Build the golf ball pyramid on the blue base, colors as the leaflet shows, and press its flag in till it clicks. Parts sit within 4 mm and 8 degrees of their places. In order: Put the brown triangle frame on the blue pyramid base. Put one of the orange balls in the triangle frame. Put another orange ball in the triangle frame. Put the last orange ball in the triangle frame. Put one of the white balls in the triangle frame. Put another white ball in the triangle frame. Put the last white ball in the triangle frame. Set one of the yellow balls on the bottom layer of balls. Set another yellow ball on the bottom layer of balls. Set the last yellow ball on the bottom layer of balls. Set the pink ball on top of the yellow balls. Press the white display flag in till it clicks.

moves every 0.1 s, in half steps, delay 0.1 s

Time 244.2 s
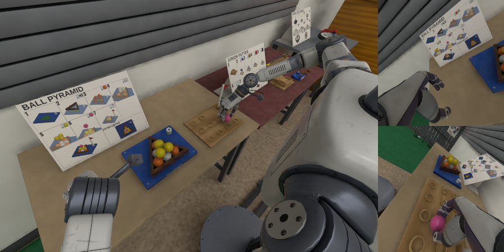C547 R561658418500600500410500456037t515520624i524572625m506571626r491540560l479540555e649566424 L445621296500600500579500439049t515486624i523421625m506421625r490460566l479461560e483575199

R439448456t500510498m500494498r499500497l500501498
R420454441r499501498l500501498
R409464432l500501498
R406466432r500501499l500501498e413494533
R404470431i499496499r500501499e403492531
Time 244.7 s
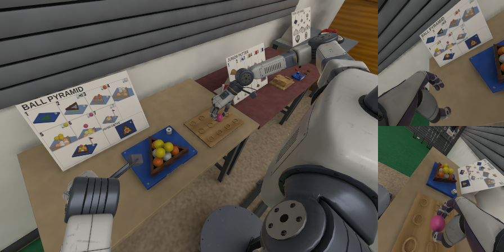C547 R545648407501600500411501455036t515520624i524571625m506571625r490541557l478541552e641566427 L445621296500600500579500439049t515486624i523421625m506421625r490460566l479461560e483575199

R404470431t500511498r500501499
R406472429r500501499
R405470428i500495499r500502499
R404470431
R404472431t501512498
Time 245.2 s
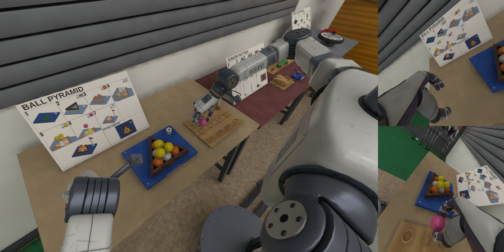C547 R521641389501600500411501455036t515520624i524571625m506571625r490543556l478542551e615565433 L445621296500600500579500439049t515486624i523421625m506421625r490460566l479461560e483575199

R404472431e388498492
R407472431e385494482
R406470432e392488478
R407472431e392492470
R409476432e396498463
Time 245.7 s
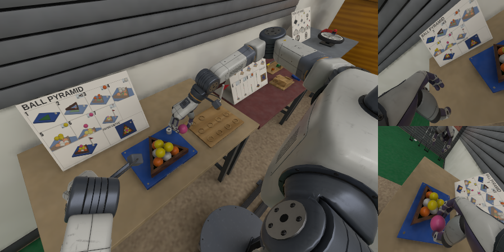C547 R498634372501600500410501455036t515520624i524571625m506571625r490543556l478542551e587564430 L445621296500600500579500439049t515486624i523421625m506421625r490460566l479461560e483575199

R411484435e404500459
R425502447e416506458
R443522457
R470540476
R489544491
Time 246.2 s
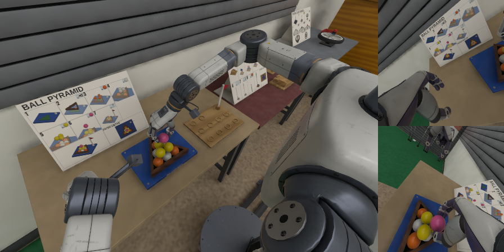C547 R480634358501600500411501455036t515520624i524571625m506571625r490543556l478542551e565565420 L445621295500600500579500439049t515486624i523421625m506421625r490460566l479461560e483575199

R500536500
R501524501
hold
hold
hold
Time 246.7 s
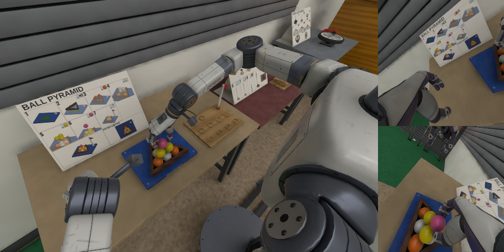C547 R480641358500600500410500455036t515520624i524571625m506571625r490543556l478542551e564570419 L445621296500600500579500439049t515486624i523421625m506421625r490460566l479461560e483575199

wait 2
R500500500
Rt500506499i499497499m500497499
Rt500501500i500499500m500499500
Rt500498500i500502500m500502500
Rt500496500i500504500m500504500
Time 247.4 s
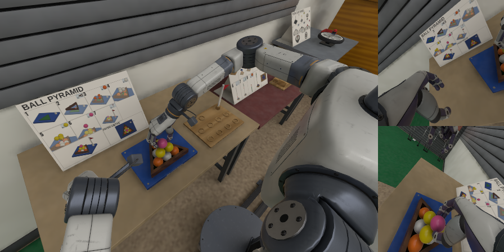C547 R480641358500600500410500455038t515519624i524572625m506572626r490543556l478542551e564570419 L445621296500600500579500439049t515486624i523421625m506421625r490460566l479461560e483575199

hold
hold
Rt501500500i500502500m500503500r500498504l501498502
Rt500501500r500499503l500499503
R500494500r500498507l501498506
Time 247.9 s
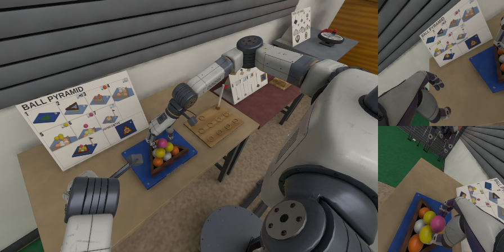C547 R480641358500600500410500455045t515516624i524576625m506576625r490542558l478541552e564570419 L445621296500600500579500439049t515486624i523421625m506421625r490460566l479461560e483575199

R500484500r500500504
R503464503500502500500r500500504l500499502
R508442509500506500500r500500502l500500502
R525434529500516500500r500500502e532458522
R548444557500528500500e565462537
